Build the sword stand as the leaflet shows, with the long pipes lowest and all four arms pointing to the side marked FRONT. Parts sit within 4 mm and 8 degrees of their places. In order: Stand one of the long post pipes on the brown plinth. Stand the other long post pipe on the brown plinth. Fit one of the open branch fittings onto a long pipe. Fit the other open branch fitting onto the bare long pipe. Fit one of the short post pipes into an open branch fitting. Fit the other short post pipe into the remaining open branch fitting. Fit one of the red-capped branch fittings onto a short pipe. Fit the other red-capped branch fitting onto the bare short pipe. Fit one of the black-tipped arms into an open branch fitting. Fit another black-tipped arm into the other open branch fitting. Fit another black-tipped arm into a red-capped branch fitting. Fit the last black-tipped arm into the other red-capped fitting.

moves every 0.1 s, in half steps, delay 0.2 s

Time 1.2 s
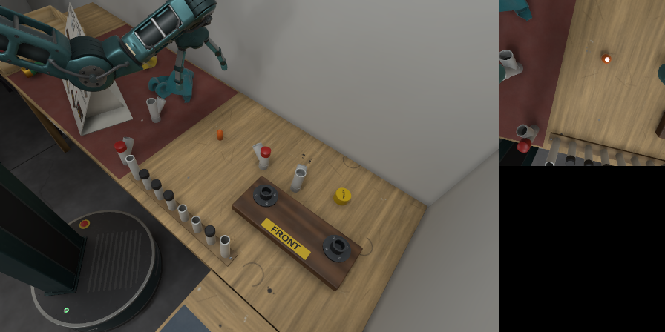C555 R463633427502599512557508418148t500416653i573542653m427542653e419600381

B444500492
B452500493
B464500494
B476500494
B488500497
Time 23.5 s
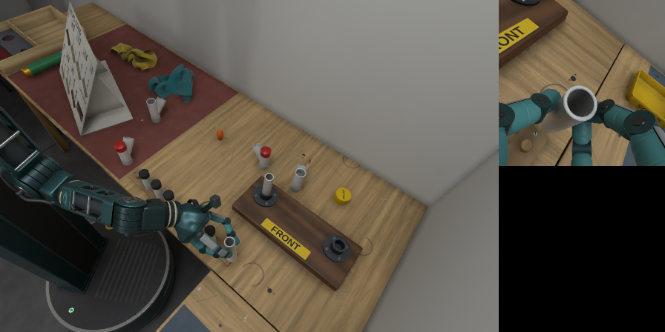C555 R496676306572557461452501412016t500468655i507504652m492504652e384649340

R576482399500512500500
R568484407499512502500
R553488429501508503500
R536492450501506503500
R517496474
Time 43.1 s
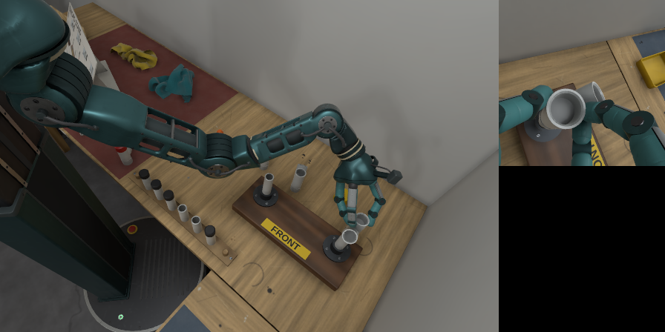C555 R568654321506572431400502494020t500461655i506504652m493504652e487640353

R498524499
R500520500
R500512500
hold
hold
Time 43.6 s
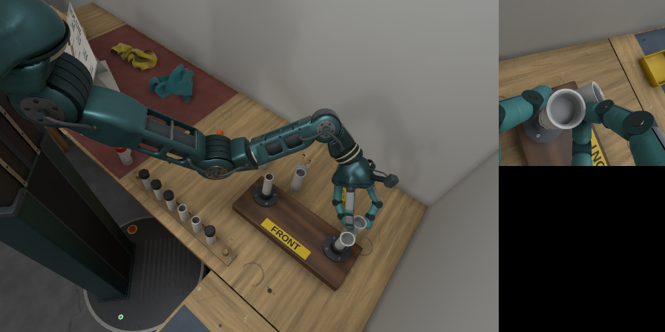C555 R568658321506572431400502494020t500461655i506504652m493504652e486642353

hold
Rt500515497i499500499m501499499
Rt500505499i499500500m501500500
Rt500499500i500500499m499500500
Rt500499500i501500500
Rt500499500i501501500m499501500
R500504500t500498500i502501500m498501500
Rt500496499i506504500m493504500
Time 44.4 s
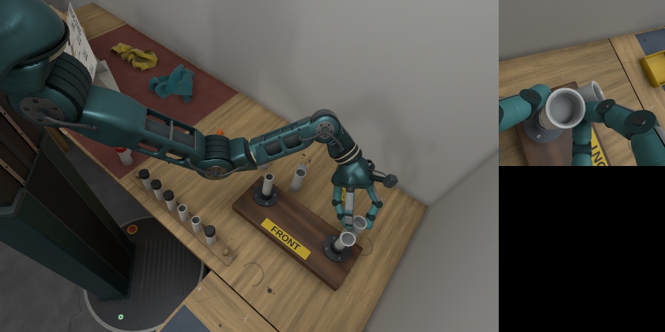C555 R568658321506572431400503494023t500458655i508504652m492505652e486642353

Rt500493497i516509500m481511499
Rt500491498i524514501m475514500
Rt500489498i524514500m476514500
Rt500487499i522513500m480511500
Ri515509500m487507500
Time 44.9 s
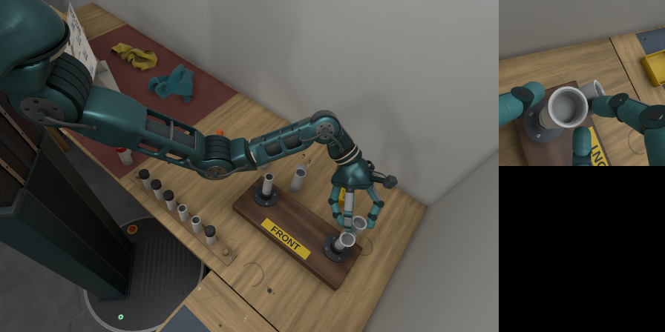C555 R568659321506572431400502494051t500451653i522512652m476514652e486642353

Rt500496500
Rt500501500
Rt500504500
Rt500505500
Rt500505500
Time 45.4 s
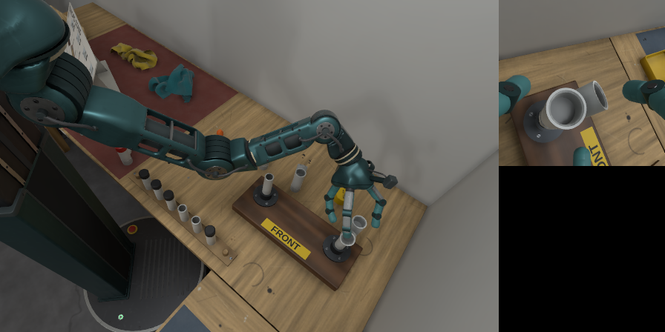C555 R568659321506572431400502494091t500440652i544526653m456525652e486642353

Rt500504500
Rt500504500
Rt500504500
R500498503
R499484514
R496468529
R490454537501504496500
R476450532503510490500
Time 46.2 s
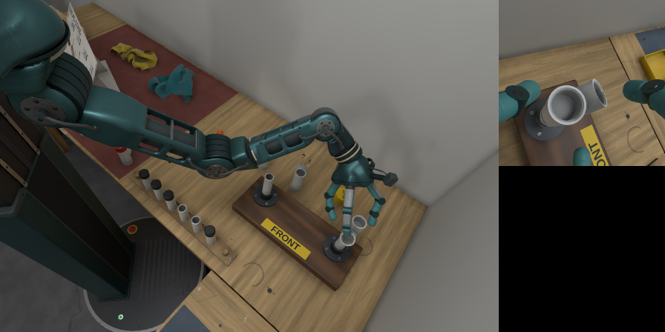C555 R568657322506572431400502494086t500449652i544526653m456525652e486641354

R445460497510526483500
R415480457516538482500
R402510428514534501500
R402536418513522527500
R407552414513508547500
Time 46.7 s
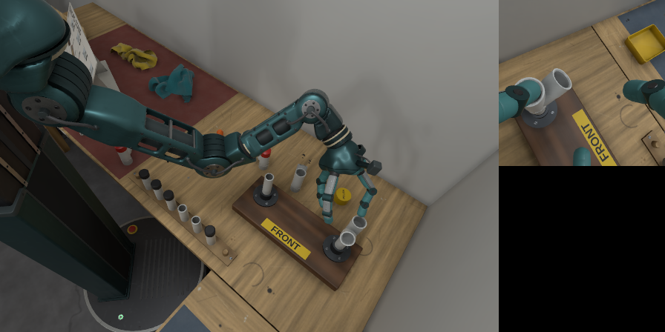C555 R555648322502577436402513513086t500449652i544526653m456525652e484644356

R411558415516500556500
R413558419518492560500
R418556425520488557500
R437544441520488544500
R455530460516492529500
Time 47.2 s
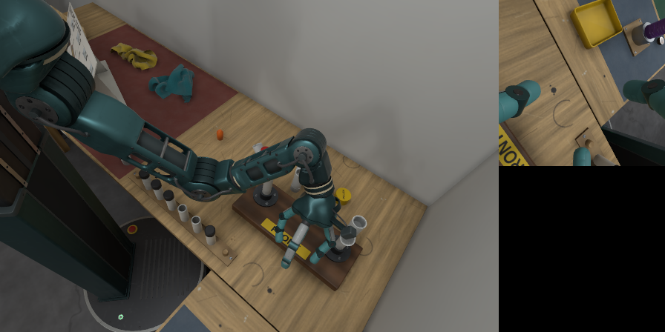C555 R530662301466577446406469514086t500449652i544526653m456525652e480649342

R477514481509496514500
hold
hold
hold
hold
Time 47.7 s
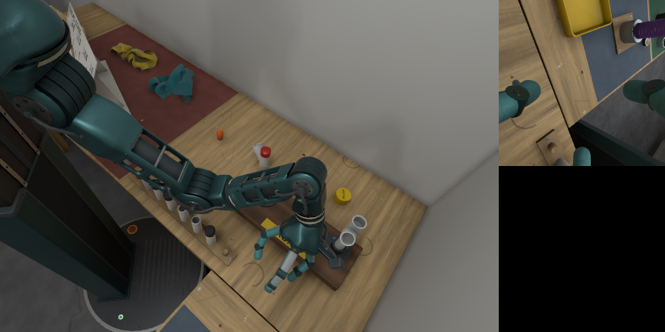C555 R522667294455575451413451505086t500449652i544526653m456525652e478650335

B501500506
B504500516
B508500529
B511500539
R505502504 B513500547
B515501556
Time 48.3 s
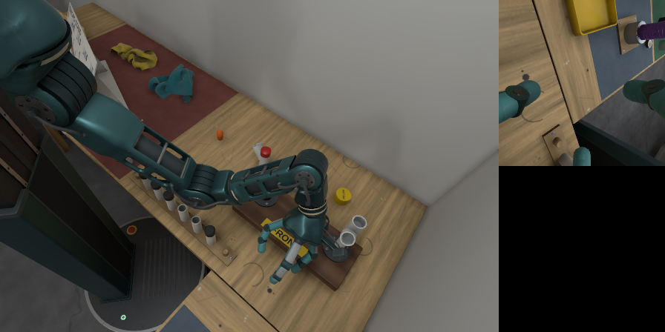C555 R526667300458575449413451501086t500449652i544526653m456525652e480650339

B517501564
B519501570
R500500503 B520501574
B520501578
B520501578
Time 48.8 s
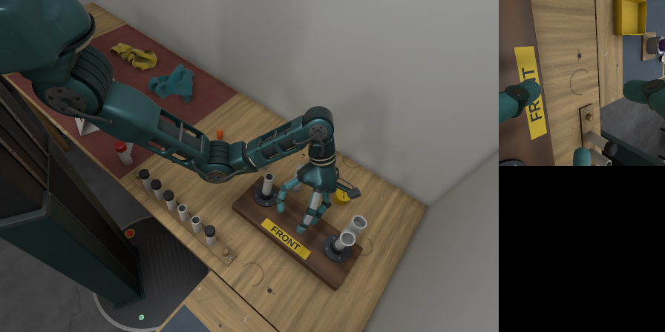C555 R541667332470575441415451482086t500449652i544526653m456525652e487650359

B520501577
B519501574
B517501570
B515501563
B514501556
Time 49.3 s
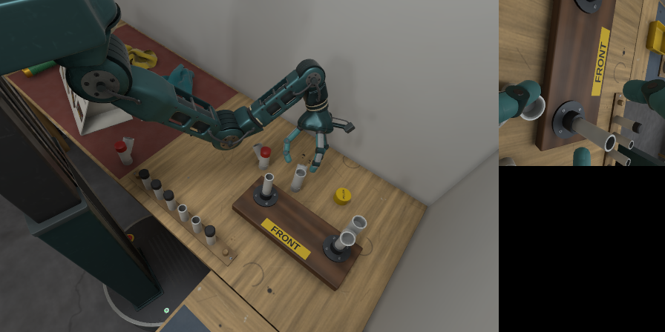C555 R549667375488575435423451458086t500449652i544526653m456525652e490650386

B511501546
B508501535
B505501524
R499498496500500500500 B503501513
R501498494
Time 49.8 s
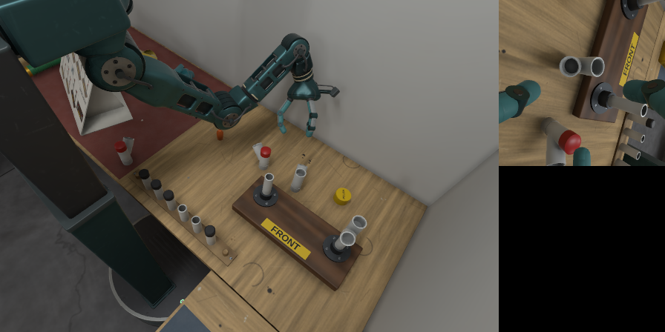C555 R548667404500575434432451445086t500449652i544526653m456525652e488650403

hold
hold
hold
B500500500
E488500
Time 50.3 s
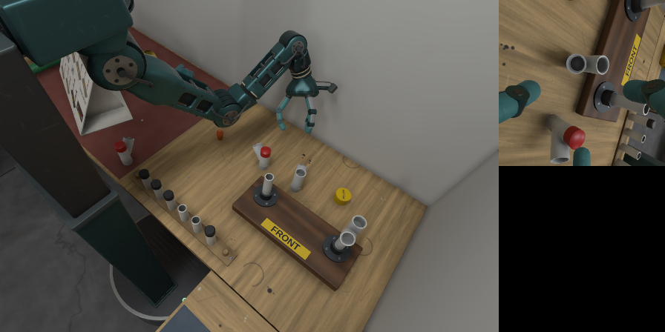C555 R547667406501575434433451444086t500449652i544526653m456525652e487650405

E463500
E430500
E396500
E369500
E353500
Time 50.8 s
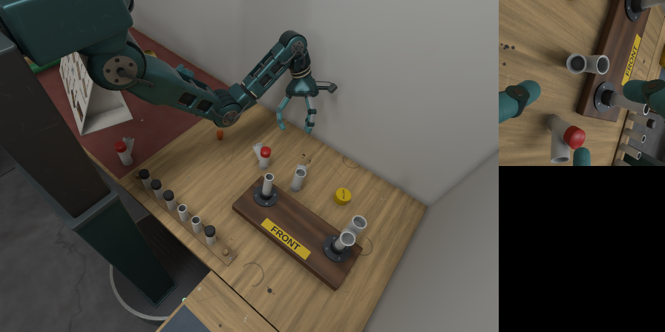C555 R547667406501575434433451444086t500449652i544526653m456525652e487650405

E350500
E359500
E381500
E412500
hold
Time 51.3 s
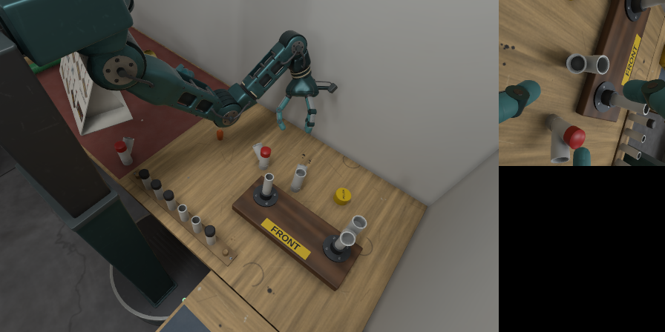C555 R547667406501575434433451444086t500449652i544526653m456525652e487650405

hold
hold
hold
hold
hold
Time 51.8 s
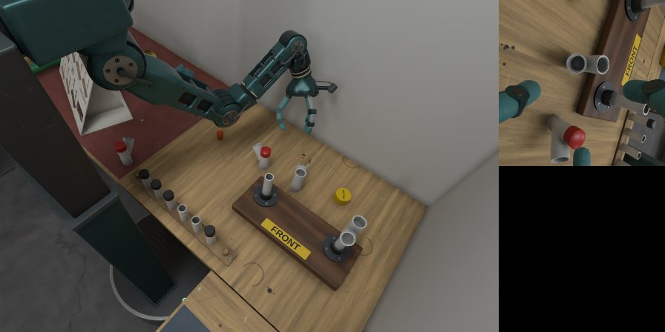C555 R547667406501575434433451444086t500449652i544526653m456525652e487650405

hold
R509508480502504509500
R520516456501508519500
R535528431502508533500
R541538422499504541500
R530544440499502535500
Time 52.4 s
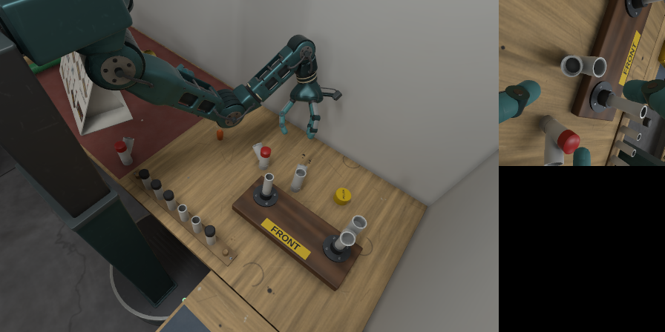C555 R549668402495575434435447445086t500449652i544526653m456525652e490648403

R514542469499500518500
R502526492498498506500
R500508500500498500500
R499500502
hold
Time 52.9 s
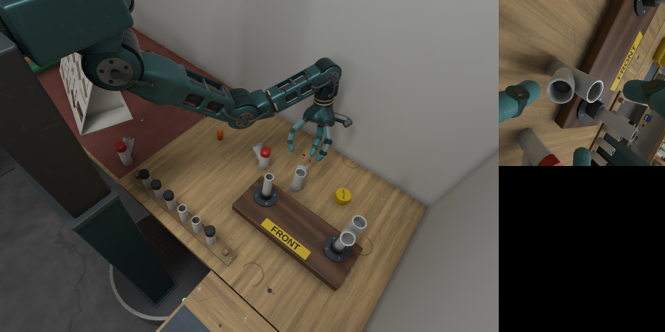C555 R554678390476570433448433447086t500449652i544526653m456525652e499642397

R500504500t500503500i498499500m503499500
R501516504t500508500i493496500m507496500
R502530509t500512500i490494500m510494500
R501542504t500512500i490494500m510494500
R498546493t500504500i496498500m503498500
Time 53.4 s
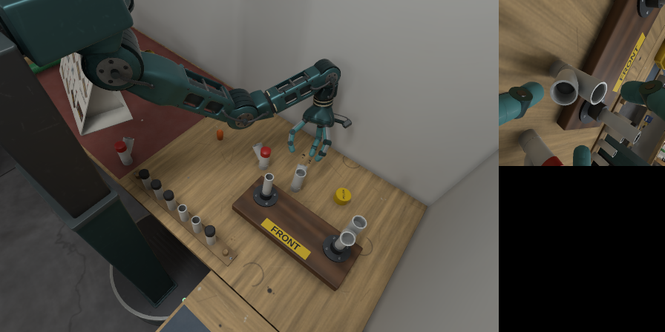C555 R555680390477571433448433447076t500454652i541524653m460523652e499642397

R494540482t500507499i490494498m510494498
R492532477t500502500i498499500m502499500
R492526475i498499500m501499500
R492522477t500510498i488493496m511493497
R495514486t500501500i498499500m501499500
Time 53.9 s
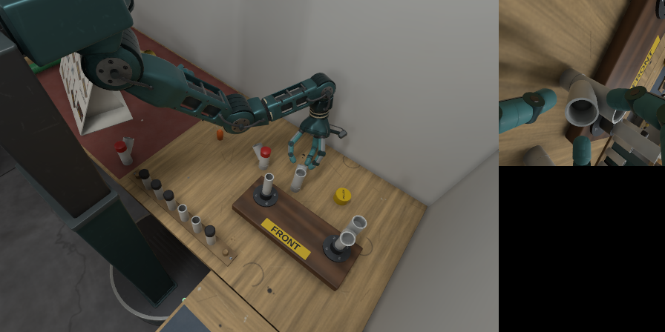C555 R554690387476571433448433447054t500464652i531518652m470517652e497645395

Rt500505499i493496498m507496498
Rt500496501i505503502m495503502
Rt500498501
Rt500500501i501500502m499500502
Rt500508501i493496501m507496501
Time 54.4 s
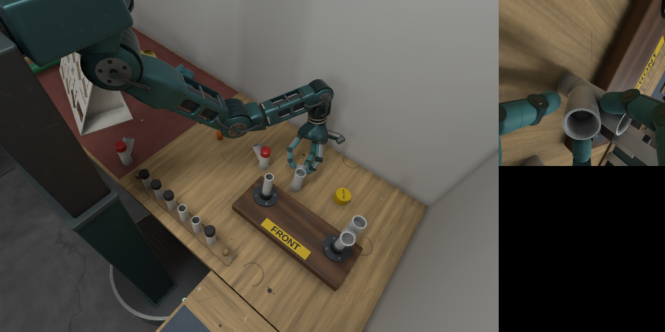C555 R553692385477571434448433447045t500468652i526515651m474515651e495648393

Rt500511500i490494500m510494500
Rt500503500i496498499m504498499
Rt500511495i485491493m515492493
Rt500504499i494497498m506497498
Rt500512496i485491494m515491494
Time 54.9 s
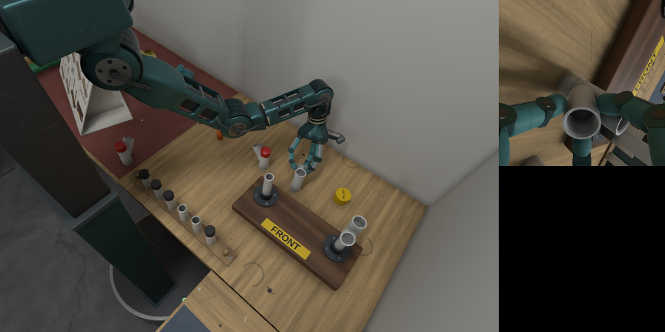C555 R553692385477571433448433447032t500475652i521512652m479512652e495648393

Rt500521491i475486486m525486486
Rt500525487i470483480m530483480
Rt500523489i472484482m527484483
Rt500521490i475485484m524486485
Rt500519491i476486485m523487486
Rt500518491i477487486m522487487
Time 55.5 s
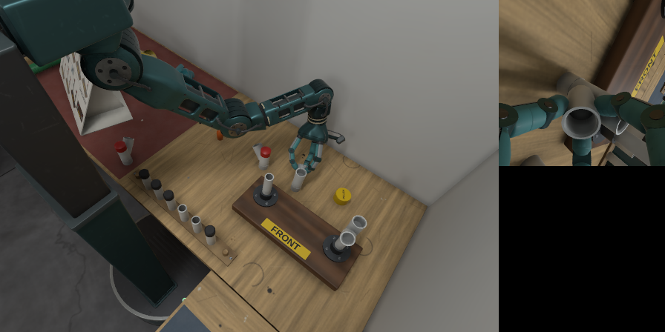C555 R553692385477571434448433447027t500477652i519511652m482511652e495648393

R500498500t500518492i478487487m521488488
R500494500t500517492
R500484500i479487487m520488488e500484500
R500472500e500468500
R500460500e500456500
R500452500e500454500
R499444502e502454501
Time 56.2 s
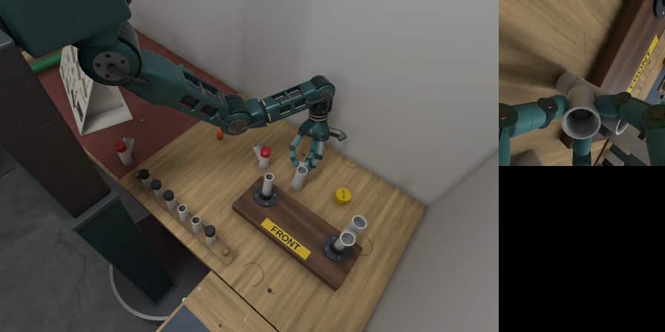C555 R553688385477571434448433447027t500477652i519511652m482511652e495645393

R499444502e502456501
R500454500e500458500
R500458500e500458500
R500462500e500458500
R500458500e500458500
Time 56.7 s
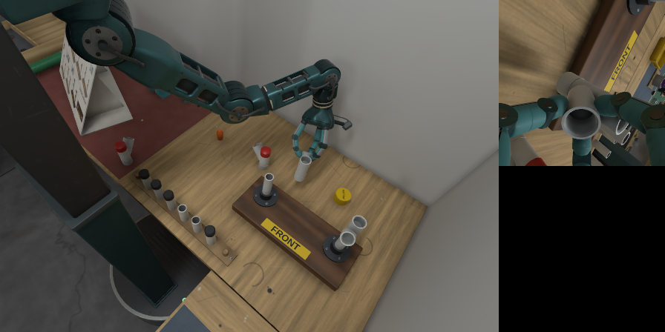C555 R553675385477571434448433447027t500477652i519511652m482511652e495633393

R498458499e500458500
R498456499e500456500
R500456500e500454500
R500456500e500454500
R500452500e500454500
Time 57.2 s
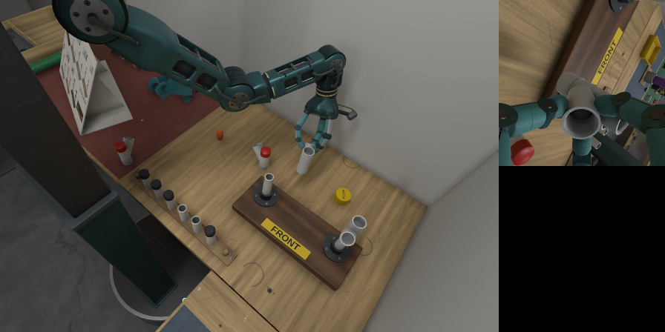C555 R553664385477571434448433447027t500477652i519511652m482511652e495622393

R500454500e500454500
R500456500e500454500
R500456500e500454500
R500454500e500454500
R500454500e500456500
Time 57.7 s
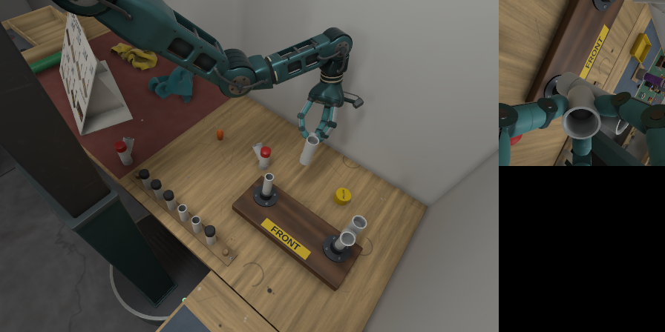C555 R553652385477571434448433447027t500477652i519511652m482511652e495611393

R500460500e500458500
R500472500e498460499
R498484499e498474499
hold
hold
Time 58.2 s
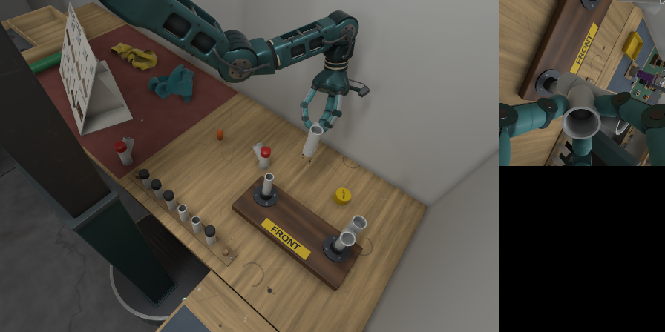C555 R553643385477571434448433447027t500477652i519511652m482511652e495599393

hold
hold
R505500503505486503500
R511502505512470509500
R517506505519452513500i479487488m520489489
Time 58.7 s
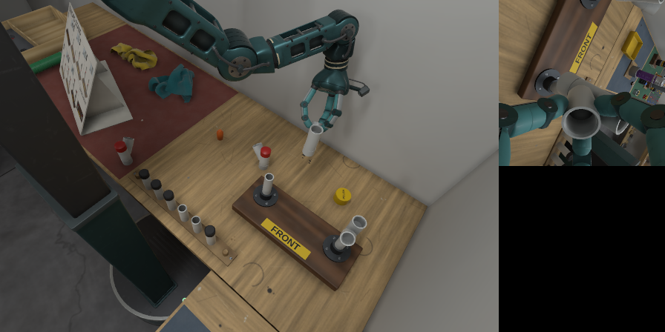C555 R553643385477571434448433447027t500477652i519511652m482511652e495598393

R521508506525438515500
R525508507527428515500
R527508507526422513500
R531510508525420509500i479487488
R530510510522418504500i480487488
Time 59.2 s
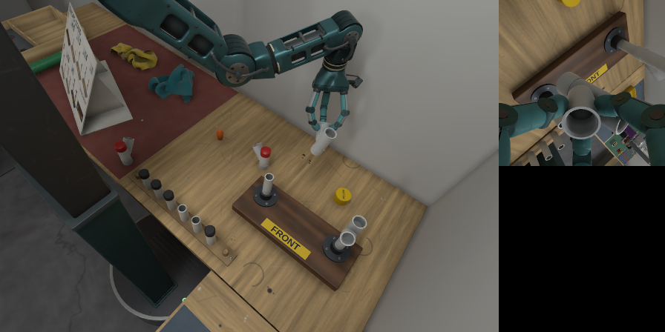C555 R559645387500582442492443419027t500477652i519511652m481511652e495600389

R532510511518416501500i480487488
R534510513518416496500i480487488
R536512514516418494500i480487488
R536512514513418489500i480487488
R536510514512418485500i480487488
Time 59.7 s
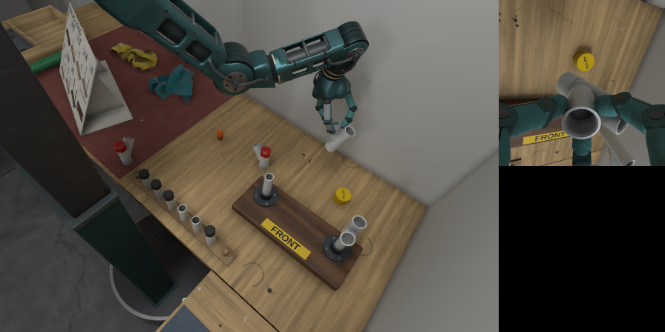C555 R568648391532590470552457427027t500477652i519511652m481511652e495601384

R534510513511418482500i480486488
R534508513508418477500i480486488
R534508513507418475500i480486488
R532506513506422470500i480486488
R528504512504430470500i480486488
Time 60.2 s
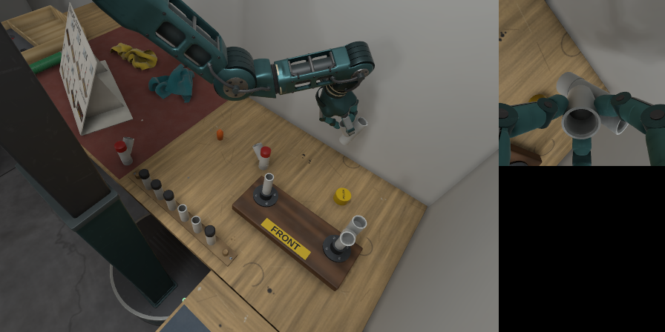C555 R578651395553584511583451474027t500477652i519511652m481511652e496600379

R521504508501446473500i480486488
R514502508499462479500i480486488
R507500504499480489500i480486488
Ri480486488
Ri480486488
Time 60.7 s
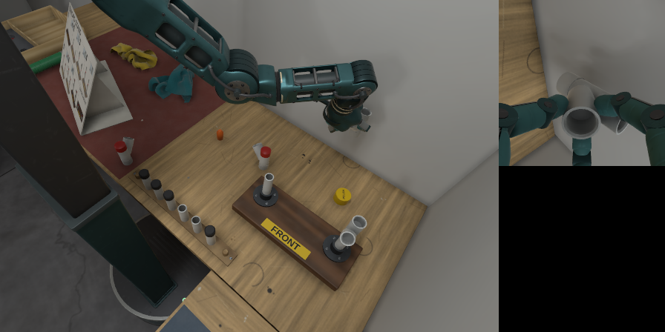C555 R584652398557571541574433513027t500477652i519511652m481511652e497599375

Ri480486488
Ri480486488
Ri480486488 B495500502
Ri480486488 B486500505
R498500499501500498500i480486488 B474500510
R495496495i480486488 B464500514
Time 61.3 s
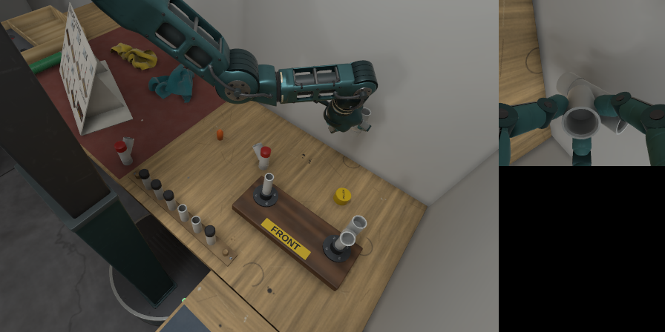C555 R583652398557571541573434514027t500477652i519511652m481511652e497599375

Ri480486488 B455499518
Ri480486488m520489489 B447499521
R496498499i480486488 B440499523
Ri480486488m520489489 B435499523
Ri480486488m520489489 B431498526
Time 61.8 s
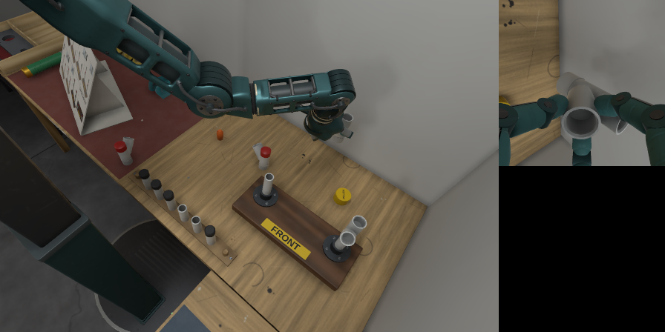C555 R567652390555571544572433518027t500477652i519511652m481511652e484599363

Ri480486488m520489489 B429498526
Ri480486488m520489489 B428498525
Ri480486488m520489489 B429498524
Ri480486488m520489489 B432498524
Ri480486488m520489489 B437498522
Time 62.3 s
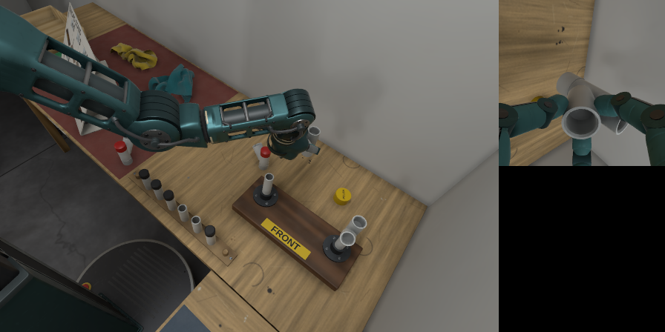C555 R541652374551571549570433525027t500477652i519511652m481511652e462599340

Ri480486488m520489489 B444499519
Ri480486488m520489489 B451499517
Ri480486488m520489489 B459499515
Ri480486488m520489489 B468499512
R503500504i480486488m520489489 B478499507
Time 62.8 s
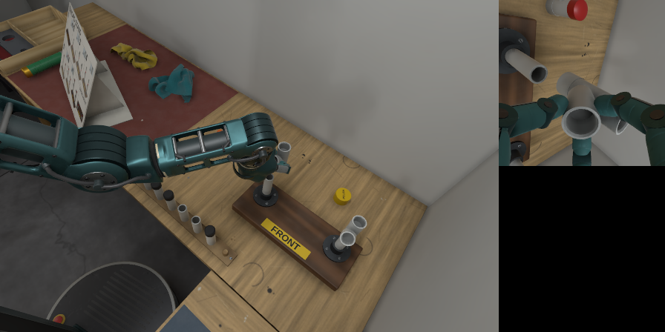C555 R521652359547571553568433530027t500477652i519511652m481511652e444599319

Ri480486488m520489489 B489500502
Ri480486488m520489489
Ri480486488m520489489
Ri480486488m520489489
Ri480486488m520489489
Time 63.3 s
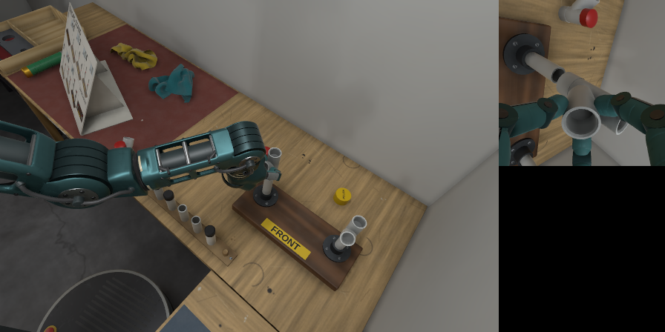C555 R517651354546571554567433531027t500477652i519511652m481511652e439599311

R497498496i480485487m520489489
Ri480485487m520489489
Ri480485488m520489489
Ri480485488m520489489
Ri480485487m520489489
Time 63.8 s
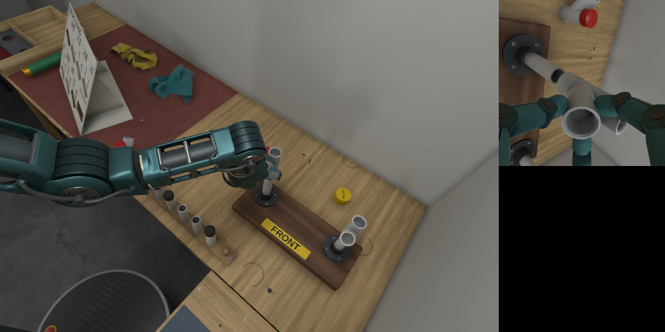C555 R517652355546571554567433531027t500477652i519511652m481511652e439599312

Ri480485487m520489489
R498502499i480485487m520489489
R497512496502498501500i480485487m520489489
R496524498502496501500i480485487m520489489
R498528499502496501500i480485487m520489489
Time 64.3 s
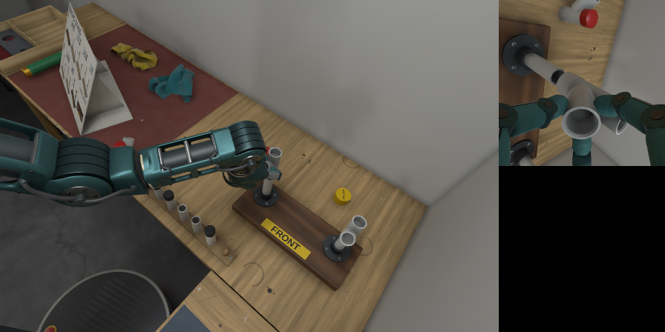C555 R517652355546571554567433531027t500477652i519511652m481511652e439599312

R500526500i480485487m520489489
R500524500i480485487m520489489
R500524500i480485487m520489489
R500524500i480485487m520489489
R500522500i480485487m520489489
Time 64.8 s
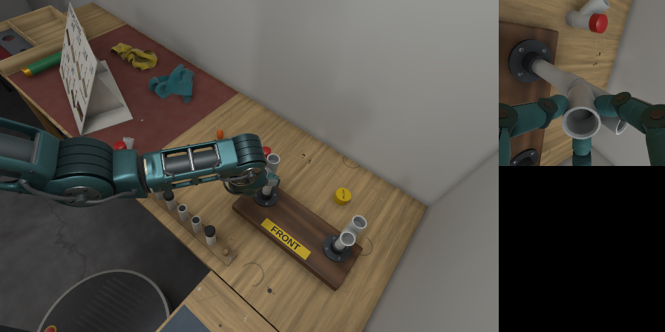C555 R516659355544571555567433532027t500477652i519511652m481511652e439599311

Ri480485487m520489489
Ri480485488m520489489
Ri480485487m520489489
Ri479485487m520489489
Rt500511495i486490492m514493493
Rt500503499i497497499m503498499
Rt500499500i501500500m499500500
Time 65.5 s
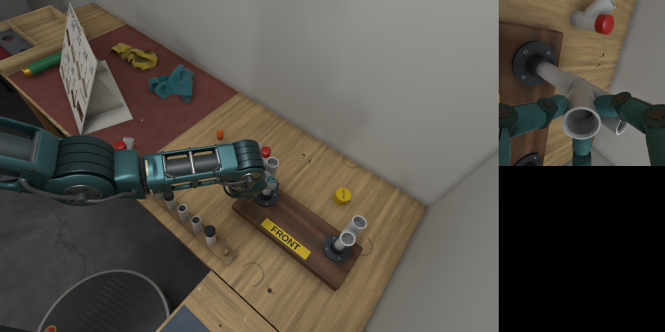C555 R516662355544570555567433532029t500476652i520511652m481511652e440598311

Rt500499500m499501500
Rt500498500i501501500m499501500
Rt500498500i501501500m498501500
Rt500493500i506504500m493504500
Rt500493500i508505500m492504500
Ri506504500
R500500500
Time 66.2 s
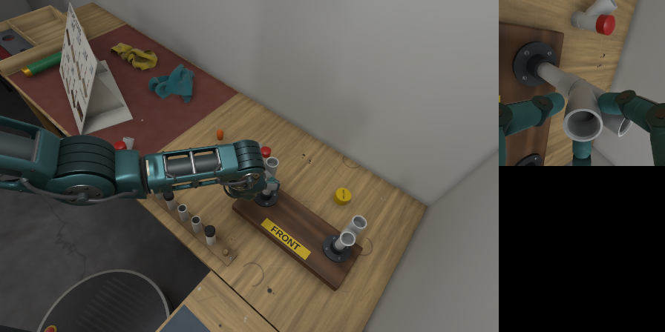C555 R517663355544571555567433532040t500471652i524514652m476514652e440598311

R498498499t500499500
R491486491
R482476479502502501500
R465472467506506506500
R444478460511514513500
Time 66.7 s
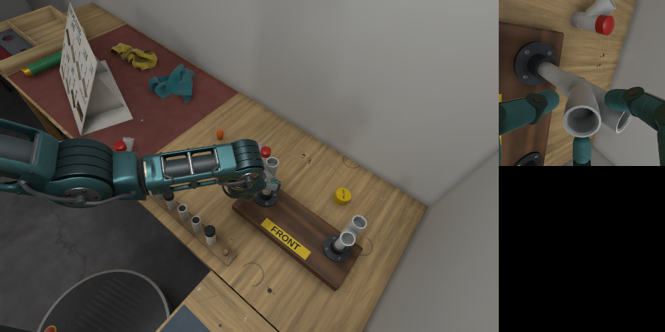C555 R516661354544571555567433532050t500467652i529517652m471517652e439599311

R415496456523528524500
R394514456531538535500
R382528458536544543500
R379534463537546545500
R378540465539546546500
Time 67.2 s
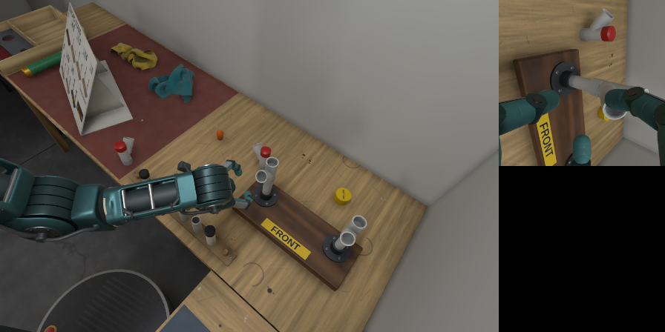C555 R496659343543569558583445505050t500467652i529517652m471517652e423613302

R382544470536548547500
R392548477533548548500
R412550490529542543500
R452548508519526528500
R486540517507514515500
